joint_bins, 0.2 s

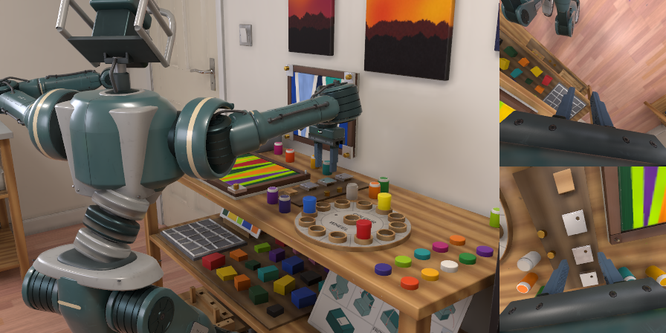R joints 106 47 -112 78 103 -83 58, 539 -322 68, -1 0 -100, 51 86 0, 54. L joints 114 74 -101 126 103 -96 51, 347 299 123, 0 0 -100, 1 100 0, 30. Torso joints 261. Base. Camera -944 -795 541, 86 42 -29, 43 -90 -3

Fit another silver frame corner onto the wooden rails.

126 125 128 122 127 127 125 126 128 128 128 128 128 128 128 70 128 128 128 128
